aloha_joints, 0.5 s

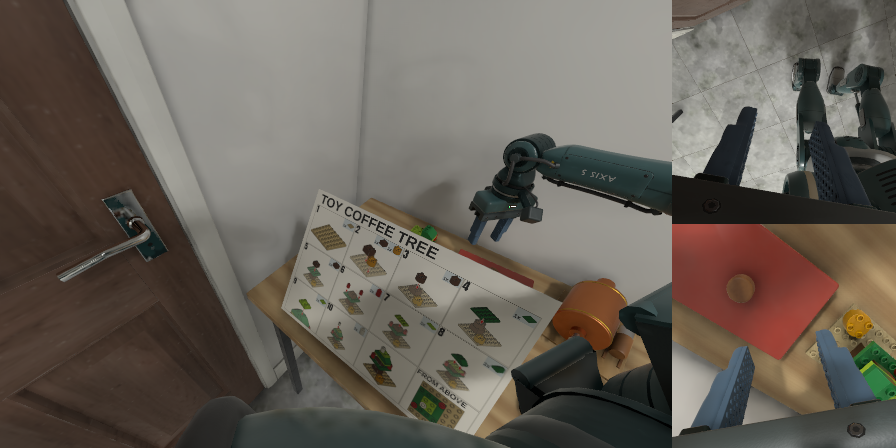R joints 96 87 -103 95 -90 82 20, 386 -516 142, 1 0 -100, 20 98 0, 49. L joints 158 59 -110 109 -43 115 49, 283 274 490, 0 -1 -100, -11 -99 1, 42. Torso joints 377. Base. Camera 108 -31 554, 71 -28 -65, -37 -93 0
[2.766, 1.027, -1.916, 1.903, -0.744, 2.012, 0.852, 0.38, 1.669, 1.514, -1.806, 1.653, -1.578, 1.427, 0.343, 0.44, 0.377, 0.000, 0.000, 0.000]

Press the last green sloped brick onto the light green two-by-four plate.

[2.767, 1.025, -1.915, 1.899, -0.743, 2.015, 0.852, 0.38, 1.672, 1.728, -1.771, 1.744, -1.603, 1.470, 0.611, 0.44, 0.376, 0.000, 0.000, 0.000]
